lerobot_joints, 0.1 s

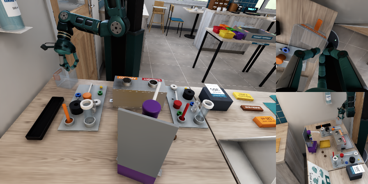R joints 72 -21 117 40 -95 93, 200 -144 86, 0 0 -100, -95 -31 0, 8, tips 0 -15 152, 9 5 150, -10 6 150. Torso joints 802. Base. Camera 644 495 505, -71 -32 -62, -48 87 10
{"j1.pos": 72.4, "j2.pos": -21.1, "j3.pos": 116.7, "j4.pos": 40.2, "j5.pos": -94.5, "j6.pos": 93.4, "grip.pos": 5, "thumb_x.pos": 0.0, "thumb_y.pos": -14.7, "thumb_z.pos": 152.2, "index_x.pos": 9.4, "index_y.pos": 5.4, "index_z.pos": 150.3, "middle_x.pos": -9.7, "middle_y.pos": 5.6, "middle_z.pos": 150.4, "t1.pos": 802.1, "forward.pos": 0.0, "left.pos": 0.0, "turn_left.pos": 0.0}

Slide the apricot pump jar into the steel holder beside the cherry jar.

{"j1.pos": 72.4, "j2.pos": -21.1, "j3.pos": 119.4, "j4.pos": 40.3, "j5.pos": -96.6, "j6.pos": 95.1, "grip.pos": 19, "thumb_x.pos": 0.0, "thumb_y.pos": -23.5, "thumb_z.pos": 152.2, "index_x.pos": 19.7, "index_y.pos": 11.6, "index_z.pos": 151.4, "middle_x.pos": -20.0, "middle_y.pos": 11.8, "middle_z.pos": 151.5, "t1.pos": 802.2, "forward.pos": 0.0, "left.pos": 0.0, "turn_left.pos": 0.0}
